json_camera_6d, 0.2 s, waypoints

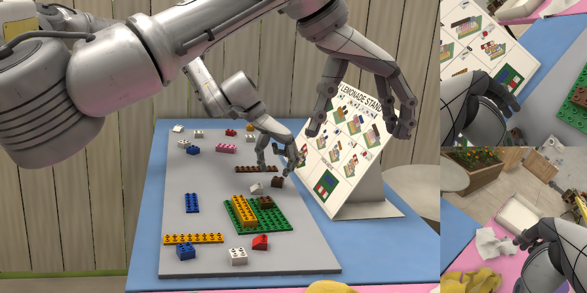R 188 -28 644, -2 94 34, 100 -1 9, 104, tips 9 -10 133, 25 112 135, 7 113 135, -11 113 131. L 145 59 1214, -3 94 34, -97 -11 22, 42, tips 14 -22 134, 26 -80 135, 7 -80 135, -11 -43 71. Base. Camera 538, 2 -94 -34
{"right": {"position": [0.188, -0.028, 0.644], "rotation": [-0.083, -0.340, 0.937, 0.996, -0.006, 0.086], "gripper": 0.104, "thumb": [0.009, -0.010, 0.133], "index": [0.025, 0.112, 0.135], "middle": [0.007, 0.113, 0.135], "ring": [-0.011, 0.113, 0.131]}, "left": {"position": [0.145, 0.059, 1.214], "rotation": [-0.244, 0.324, -0.914, -0.969, -0.107, 0.221], "gripper": 0.042, "thumb": [0.014, -0.022, 0.134], "index": [0.026, -0.080, 0.135], "middle": [0.007, -0.080, 0.135], "ring": [-0.011, -0.043, 0.071]}, "base": [0.000, 0.000, 0.000]}

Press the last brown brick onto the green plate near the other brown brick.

{"right": {"position": [0.188, -0.028, 0.645], "rotation": [-0.083, -0.339, 0.937, 0.996, -0.005, 0.086], "gripper": 0.104, "thumb": [0.009, -0.010, 0.133], "index": [0.025, 0.112, 0.135], "middle": [0.007, 0.113, 0.135], "ring": [-0.011, 0.113, 0.131]}, "left": {"position": [0.157, 0.059, 1.243], "rotation": [-0.302, 0.318, -0.899, -0.953, -0.120, 0.278], "gripper": 0.042, "thumb": [0.014, -0.021, 0.134], "index": [0.026, -0.080, 0.135], "middle": [0.007, -0.080, 0.135], "ring": [-0.011, -0.043, 0.071]}, "base": [0.000, 0.000, 0.000]}
